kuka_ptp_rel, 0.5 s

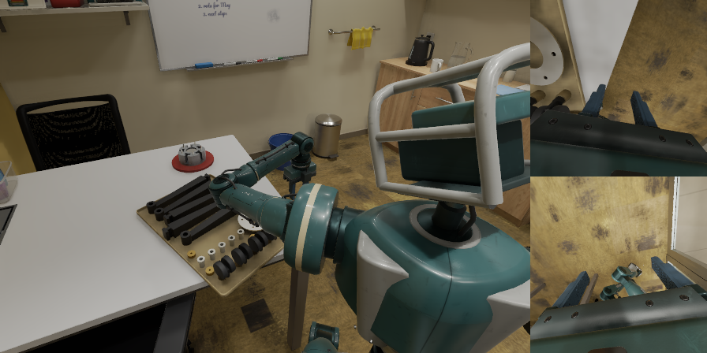R joints 112 80 -89 110 -79 110 -104, 368 -401 232, 1 0 -100, -70 -72 0, 110. L joints 56 61 -50 102 76 -102 87, 447 342 76, 0 0 -100, 80 -60 0, 46. Torso joints 252. Base. Camera -397 138 733, 77 31 -56, 36 -93 -1

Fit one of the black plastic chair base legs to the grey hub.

R: PTP_REL {A1 -0.10, A2 -0.25, A3 -0.09, A4 -0.24, A5 -0.06, A6 -0.07, A7 -0.01}
L: PTP_REL {A1 0.02, A2 -0.18, A3 -0.08, A4 -0.36, A5 -0.08, A6 0.02, A7 -0.18}
SET_base({forward 39.4, left -28.7, turn_left 5.41})
